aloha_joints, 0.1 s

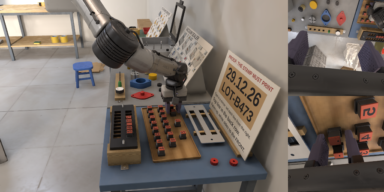R joints 42 51 -82 95 56 -64 134, 420 -308 32, 0 0 -100, -100 -9 0, 33. L joints 97 8 -82 97 98 -98 90, 444 -63 483, 0 0 -100, 0 -100 0, 94. Torso joints 416. Base. Camera 274 -1141 546, 3 88 -48, 100 -3 0
[1.696, 0.148, -1.430, 1.694, 1.715, -1.713, 1.565, 1.00, 0.732, 0.894, -1.431, 1.652, 0.974, -1.114, 2.340, 0.35, 0.416, 0.000, 0.000, 0.000]

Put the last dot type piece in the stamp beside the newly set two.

[1.696, 0.147, -1.430, 1.693, 1.715, -1.713, 1.565, 1.00, 0.732, 0.895, -1.431, 1.652, 0.974, -1.114, 2.340, 0.00, 0.416, 0.000, 0.000, 0.000]
